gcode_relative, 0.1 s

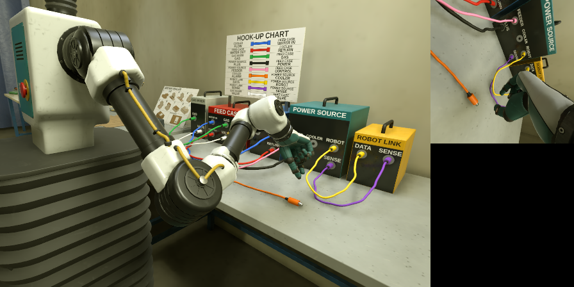R 460 -443 104, 8 -46 -89, 98 19 0, 13, tips 15 27 124, 15 67 125, 6 44 74, -10 40 66, -21 39 60. Base. Camera -200 -722 377, 70 66 -28, 69 -72 3

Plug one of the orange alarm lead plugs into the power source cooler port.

G91 G1 X-1.0 Y-1.3 Z-5.7 A0.0 B-0.1 C-0.9 S12.8
